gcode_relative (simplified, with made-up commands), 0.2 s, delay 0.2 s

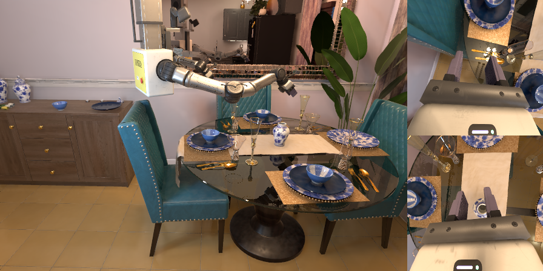R 756 -500 320, 69 -16 -71, -23 -97 0, 35. L 582 172 298, 67 -24 -71, -33 -94 1, 47. Base. Camera -496 -1629 680, 44 81 -39, 88 -47 1

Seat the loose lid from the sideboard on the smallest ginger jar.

M100 (base) -30.2 18.1 4.3
